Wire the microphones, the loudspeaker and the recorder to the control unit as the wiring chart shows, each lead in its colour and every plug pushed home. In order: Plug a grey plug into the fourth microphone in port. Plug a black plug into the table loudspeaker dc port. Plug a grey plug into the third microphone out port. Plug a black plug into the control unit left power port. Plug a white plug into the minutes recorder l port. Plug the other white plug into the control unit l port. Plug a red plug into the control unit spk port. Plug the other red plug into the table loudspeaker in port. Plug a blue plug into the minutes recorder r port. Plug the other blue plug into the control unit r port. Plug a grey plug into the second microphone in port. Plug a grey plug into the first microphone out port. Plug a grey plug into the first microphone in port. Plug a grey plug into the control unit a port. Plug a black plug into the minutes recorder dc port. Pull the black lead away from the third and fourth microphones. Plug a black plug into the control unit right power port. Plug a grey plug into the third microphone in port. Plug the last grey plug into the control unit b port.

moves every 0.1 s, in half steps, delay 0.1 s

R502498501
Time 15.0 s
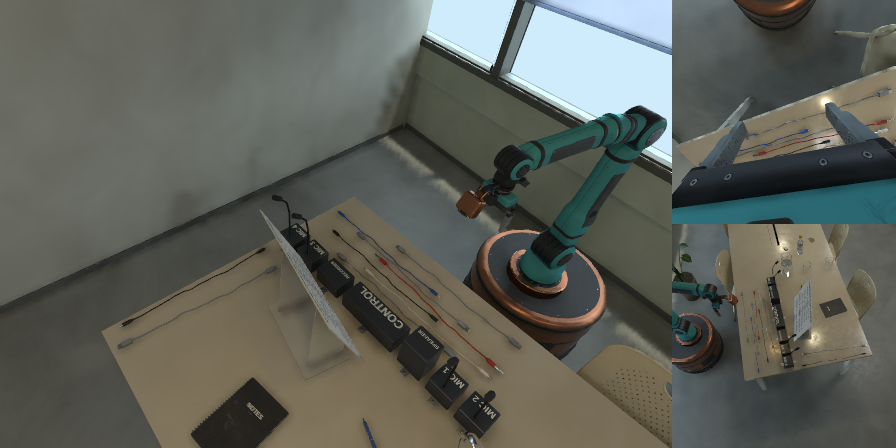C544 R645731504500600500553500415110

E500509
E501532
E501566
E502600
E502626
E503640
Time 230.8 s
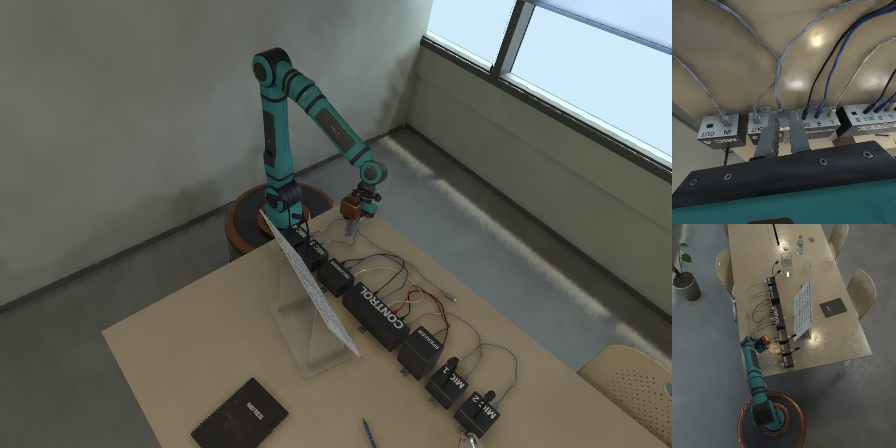C544 R529771517467586461575499434015

R446558469503524500500
R458546471
R475524483
hold
hold
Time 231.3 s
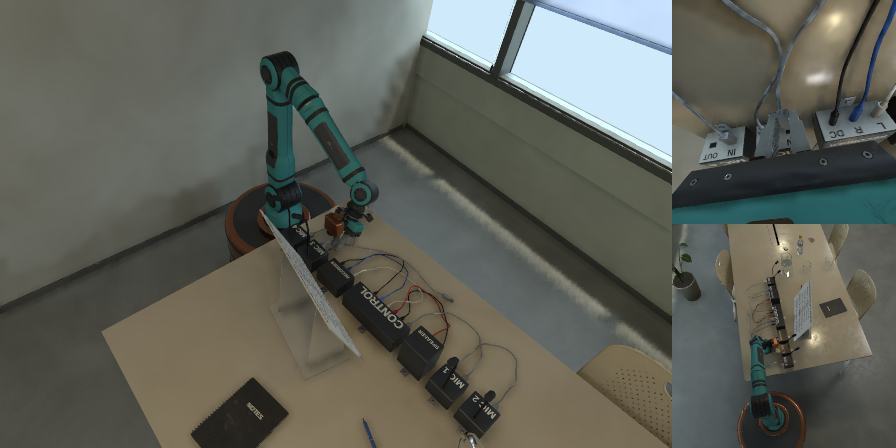C544 R520782510462587468565500424015

hold
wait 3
R500498500
hold
hold
R499498502
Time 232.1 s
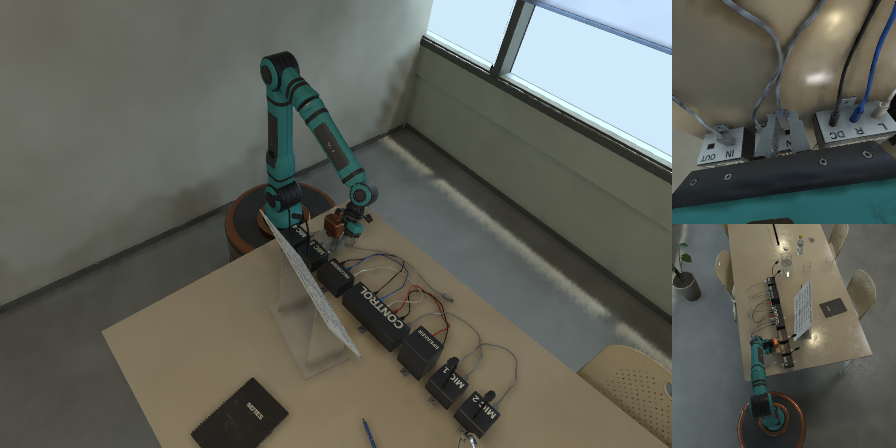C544 R520782510462586468565500424015

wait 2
R490498494
R480498486
R479498485
R484498489
R487498491
R487498491
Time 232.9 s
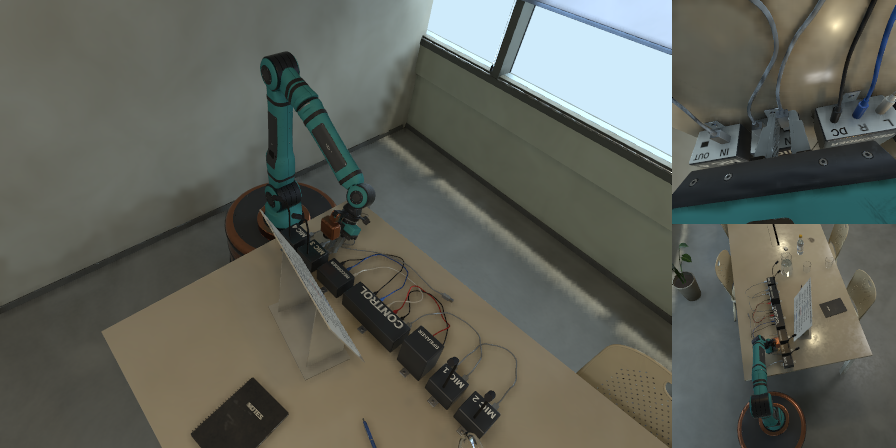C544 R517782507462587468565500424015

R487496491
R485496490
R484496489
R484498489497500500500
R485498490
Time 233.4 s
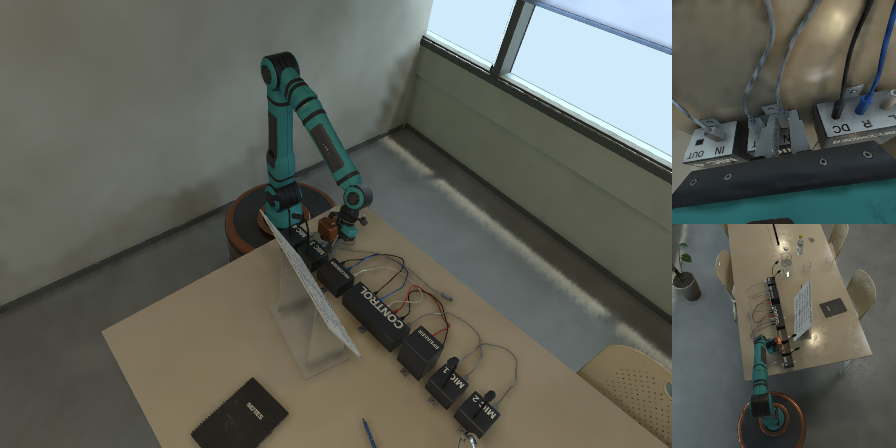C544 R515782506463587468565500424015

hold
R496498499
R499498502
R500498503
hold
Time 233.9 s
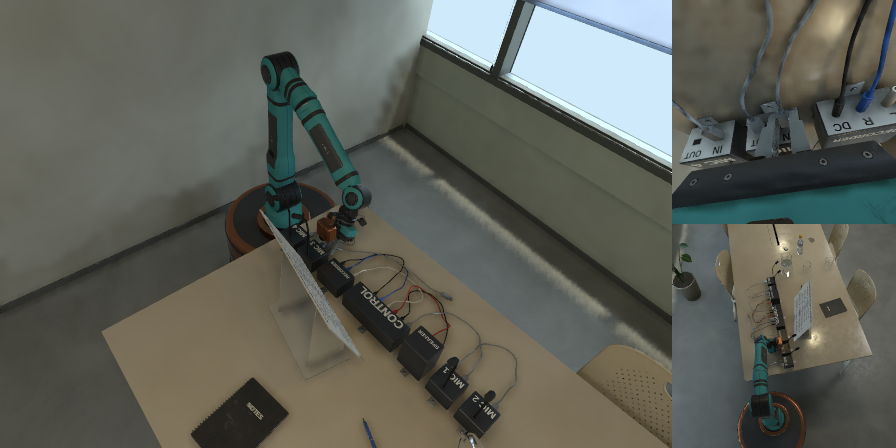C544 R514782505463587468565500424015

hold
R497498500500500500510
R497498500500500500507
hold
hold
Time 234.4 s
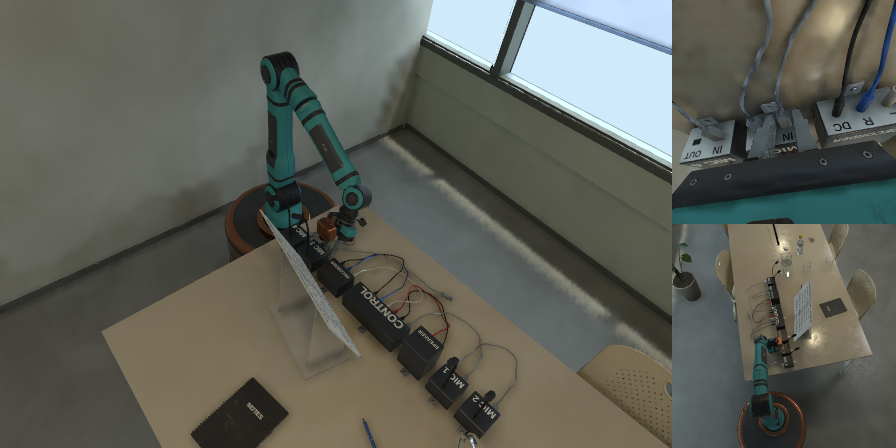C544 R514783505462587468565500424022

R504478501500498500500
R510448498500494500500
R533428489500480500500
R568434474500462500500
R596452462500446500500
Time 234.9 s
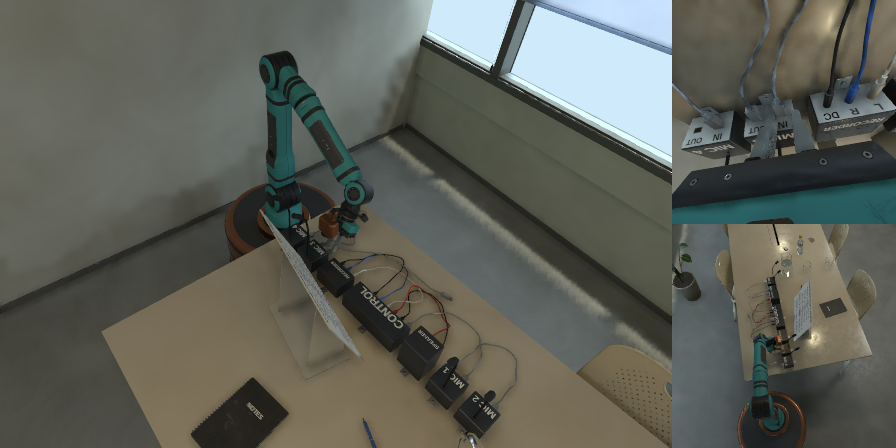C544 R518774504465587465571500429022

R611468457500438500500
R611478457499436498500
R613486458497436499500
R610492457497436499500
R613496459499436498500
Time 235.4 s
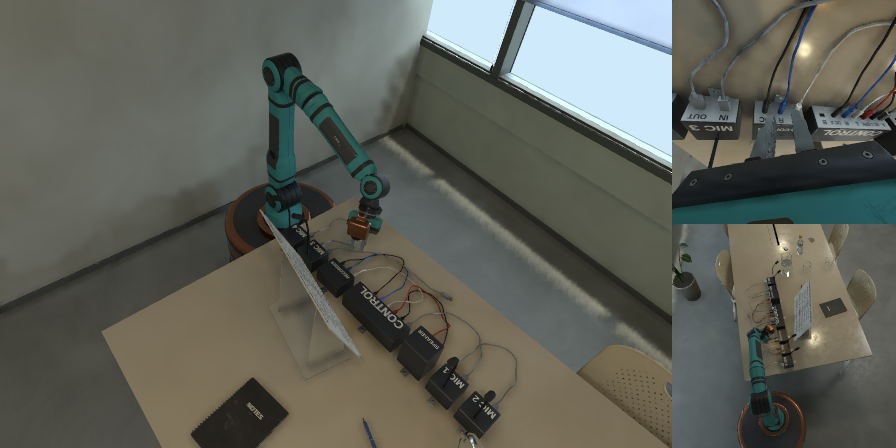C544 R546768493487587452597501475022

R611498459500436498500
R611498459500436498500
R612498458500434498500
R612498460500434498500
R611498461499436496500
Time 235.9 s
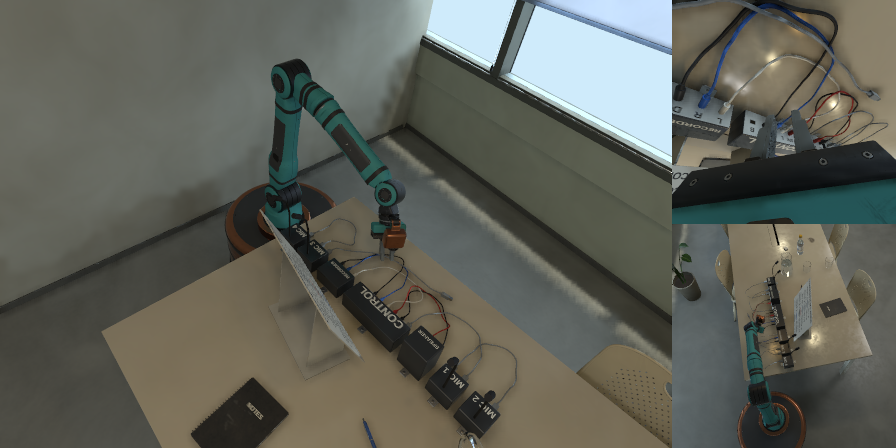C544 R569768484509587452598501521022

R612500462499436496500
R611504461499436497500
R609512461499436497500
R604516464499440497500
R592520468500446497500
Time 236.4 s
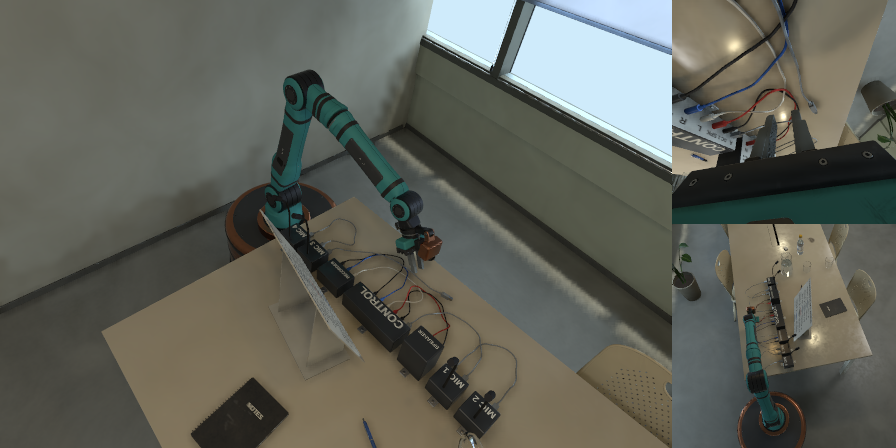C544 R595770475532587462575501566022

R576518476500456497500
R558516481500466497500
R539510488500476497500
hold
hold
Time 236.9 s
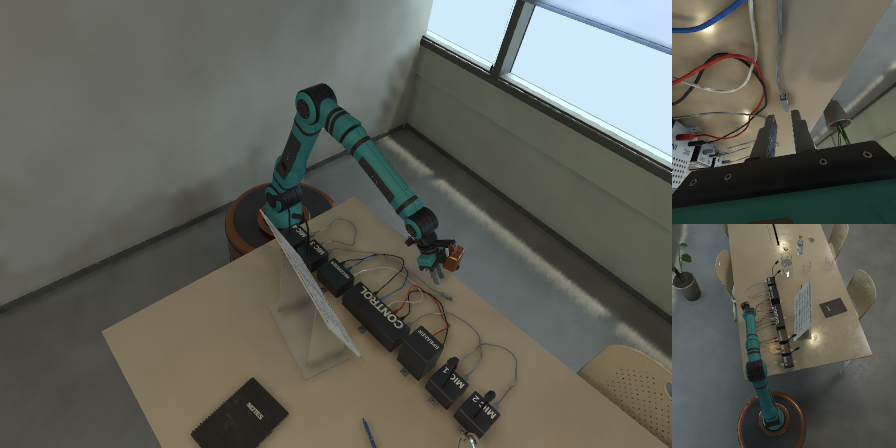C544 R610774470542587474553500585022

R498496501
hold
hold
R513514494500504500505
R527530486500508500500
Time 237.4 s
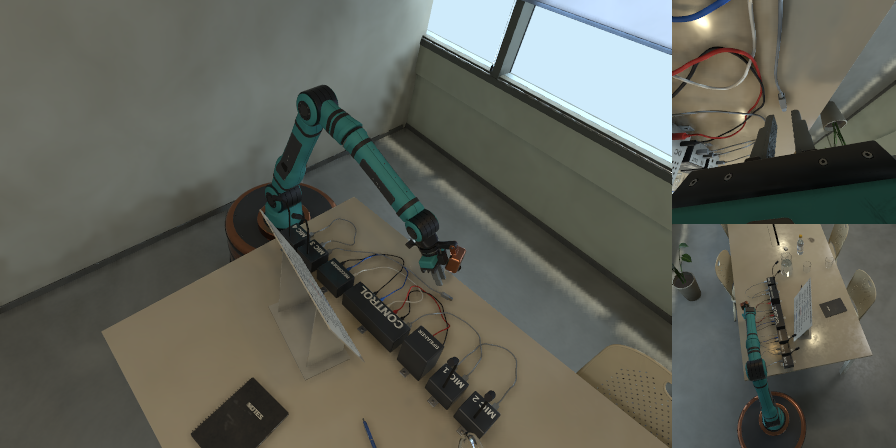C544 R610774470543586474552500585022

R533546482500510500500
R526544485500508500500
R514536493500506500500
R506530498
R502516503
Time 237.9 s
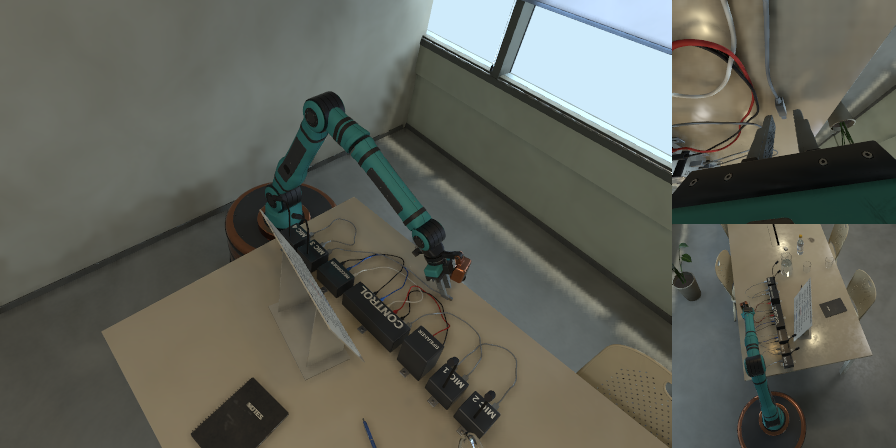C544 R616784467541587472558500582027

R502506506
R504494509
R505492511
R506490513
R508490514
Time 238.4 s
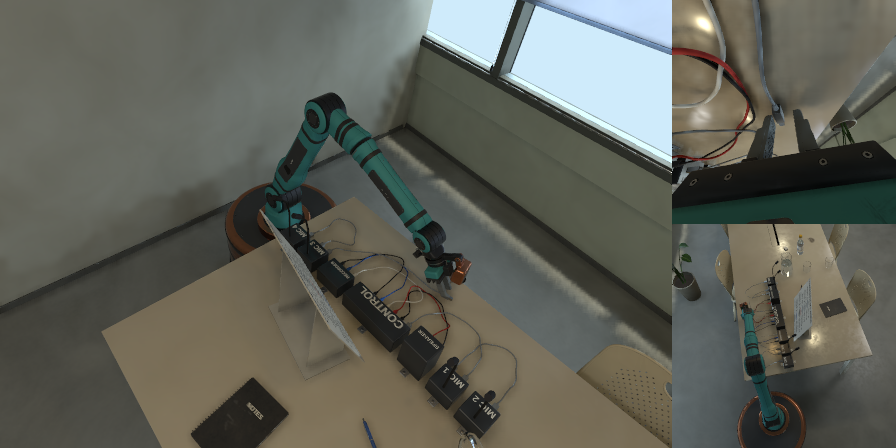C544 R617785468541587472558500582027

R508492514
R508496514
R506500515
R506502515
R506504513
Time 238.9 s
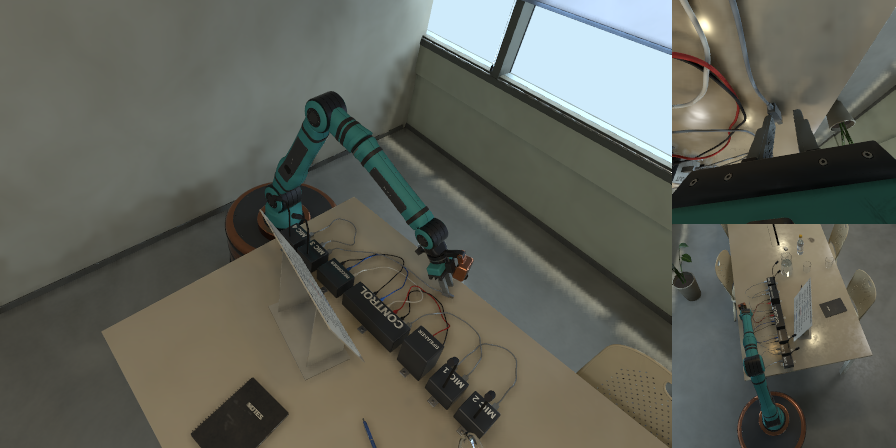C544 R620785471541587471558500582027

R504504509
R502504506500500500500
R501500504
R497482502
R490460503
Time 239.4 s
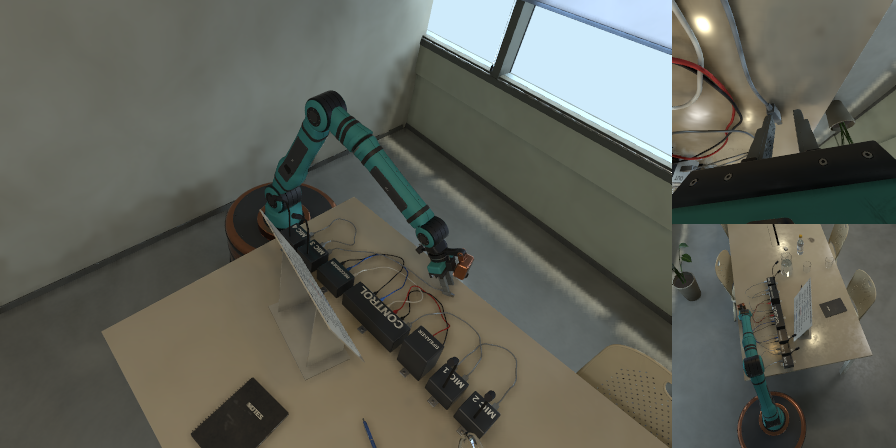C544 R620785472541587471558501582027

R475446503
R463448507
R461462508
R469470507
R480482507
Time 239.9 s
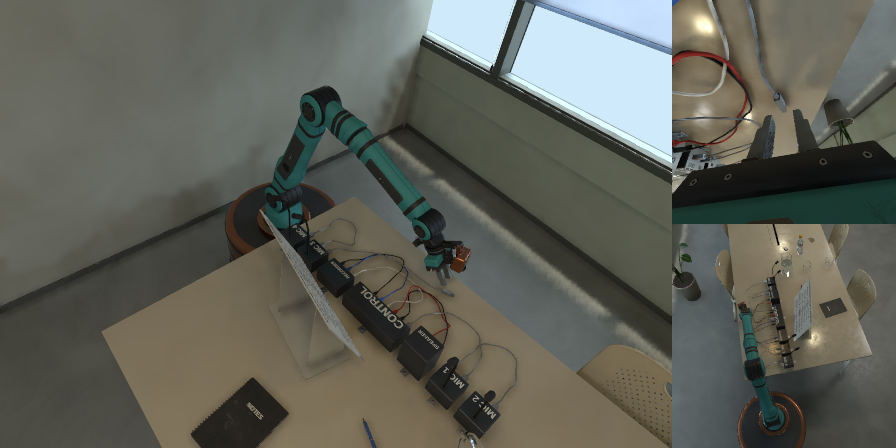C544 R614775473541587471558500582027

hold
R497496502
hold
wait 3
R510512490500492500500
R521530481500484500500
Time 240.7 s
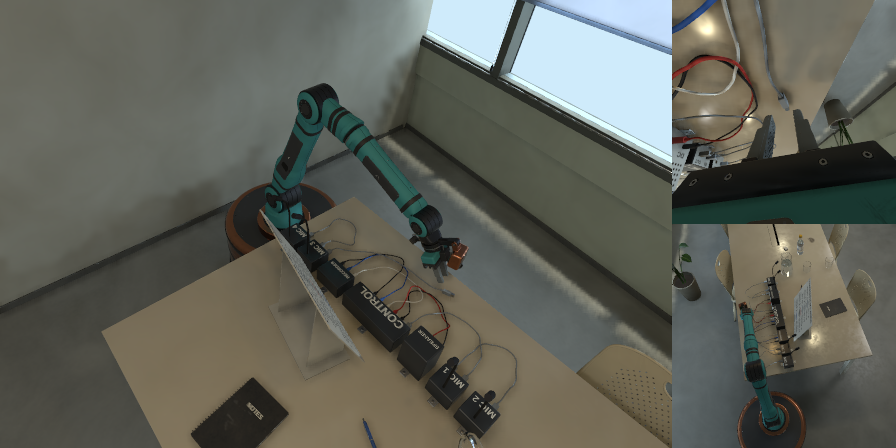C544 R613774473541587472557500582027

R526546475500482500500
R523544480500484500500
R513536490
R504528495
R499516498
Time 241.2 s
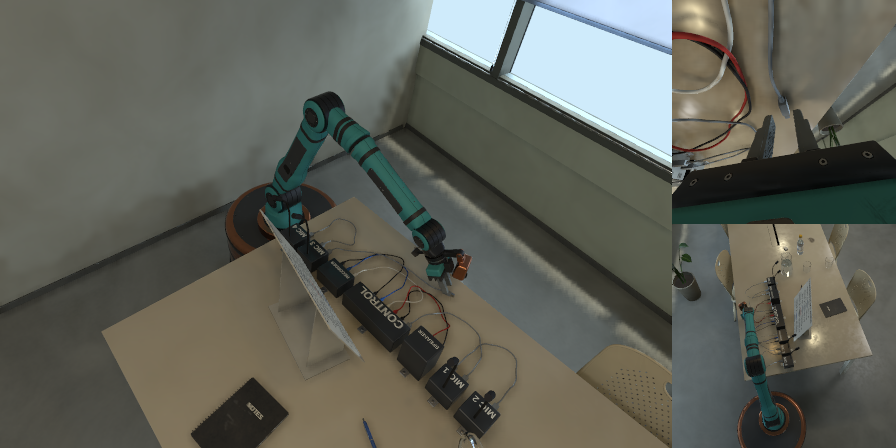C544 R618784469543587476548500588027

R495504496
R494496494
R492492490
R492490489
R491492487
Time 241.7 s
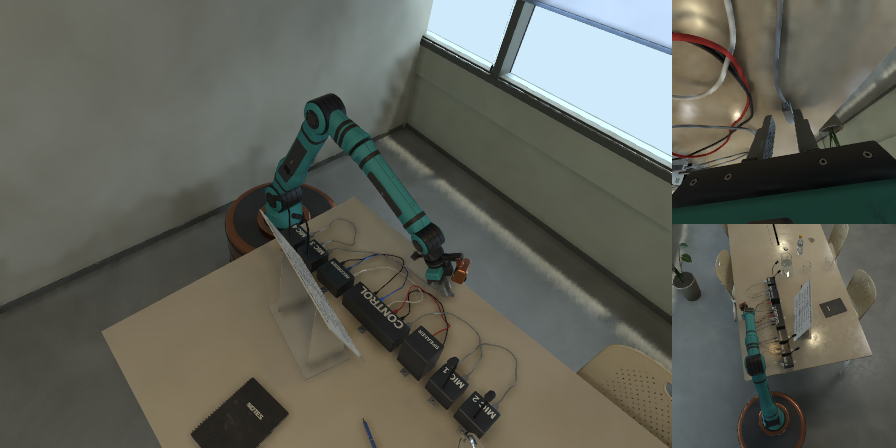C544 R617785467544587476548500588027

R491494487
R491496487
R491500487
R492502489
R493502492
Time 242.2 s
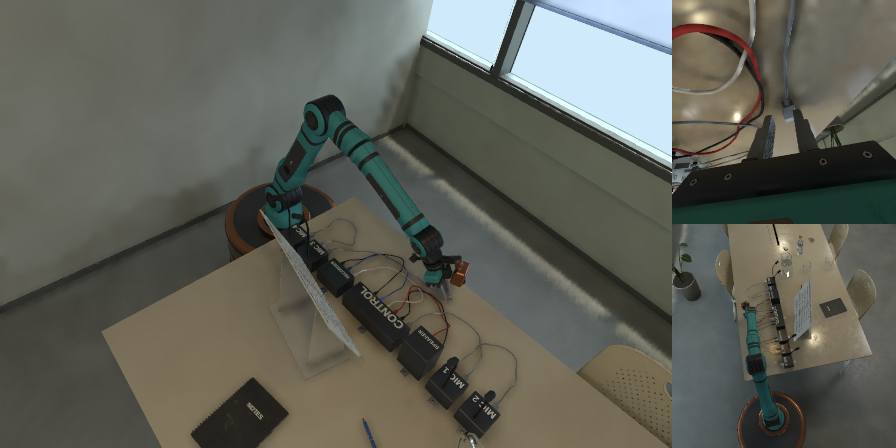C544 R615785464543587476548500588027

R494500494
hold
R497494499
R497474506
R495452512
